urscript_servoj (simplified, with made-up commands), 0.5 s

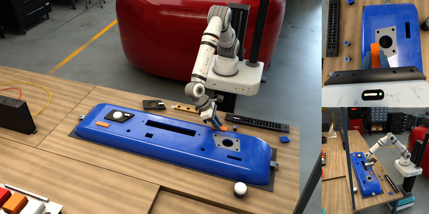R joints 5 39 95 -140 -59 -124, 624 78 134, -5 55 -83, 100 8 0, 22. Torso joints 544. Base. Camera 1667 212 1060, -73 -30 -62, -36 93 -2
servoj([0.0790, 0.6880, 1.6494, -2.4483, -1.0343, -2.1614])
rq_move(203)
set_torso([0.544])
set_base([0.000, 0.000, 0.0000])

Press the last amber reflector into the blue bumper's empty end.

servoj([-0.0281, 0.8899, 1.2787, -2.4590, -1.0811, -1.9238])
rq_move(233)
set_base([0.000, 0.000, 0.0001])
